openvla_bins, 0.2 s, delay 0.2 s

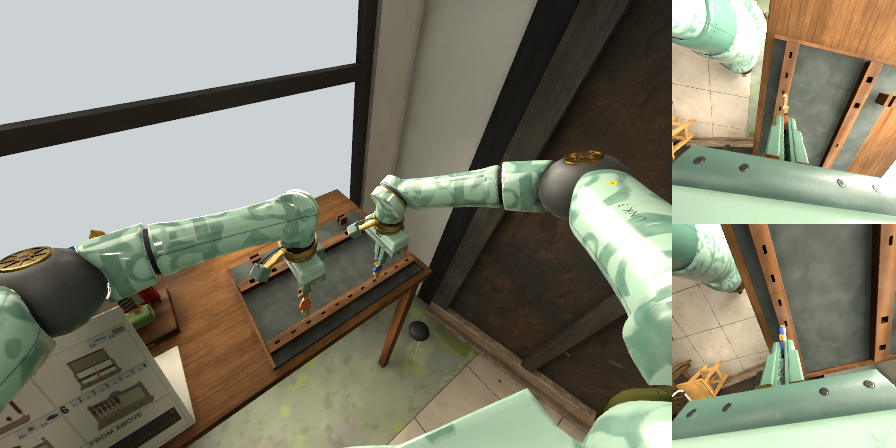R 119 92 693, 0 72 70, -53 -59 61, 4. L -69 135 568, -1 72 70, -54 -59 60, 4. Base. Camera 684, 0 -72 -69

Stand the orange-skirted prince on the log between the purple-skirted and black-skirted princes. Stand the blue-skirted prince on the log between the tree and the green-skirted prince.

132 124 118 128 146 146 0 129 99 107 129 145 143 0 128 128 128
